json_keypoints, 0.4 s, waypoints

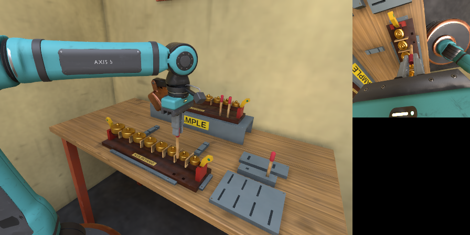R 467 -81 193, 1 0 -100, -91 -41 -1, 12. Base. Camera 180 -533 479, 48 78 -41, 85 -52 1
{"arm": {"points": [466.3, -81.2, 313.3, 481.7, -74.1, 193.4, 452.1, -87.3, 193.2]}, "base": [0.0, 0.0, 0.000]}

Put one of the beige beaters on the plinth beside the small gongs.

{"arm": {"points": [454.5, -80.8, 254.6, 464.0, -76.2, 134.7, 445.8, -84.4, 134.6]}, "base": [-0.1, 0.0, 0.000]}
